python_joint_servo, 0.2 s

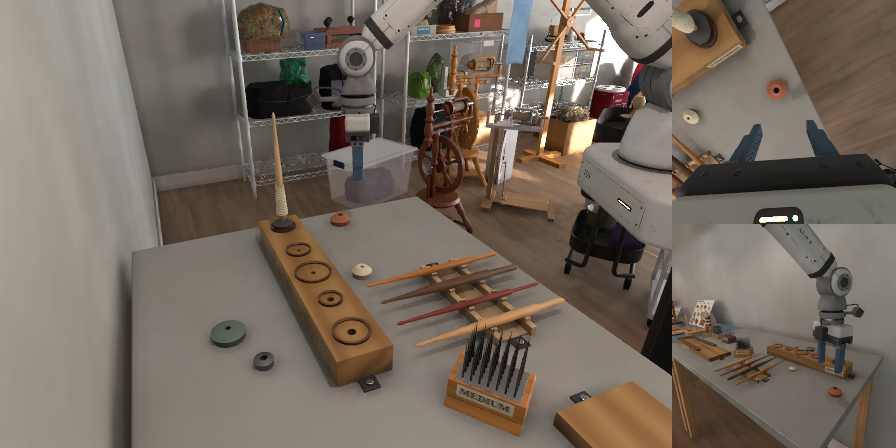R joints 1 43 89 0 48 -2, 660 -13 922, -1 0 -100, 1 -100 0, 63. Torso joints 529. Camera 651 905 1258, 6 -89 -45, -100 -5 -3
arm.servo_j([0.021, 0.753, 1.551, -0.001, 0.844, -0.029])
arm.gripper.move(0.063)
torso.move(0.529)

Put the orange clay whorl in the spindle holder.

arm.servo_j([0.007, 0.886, 1.425, 0.002, 0.829, -0.010])
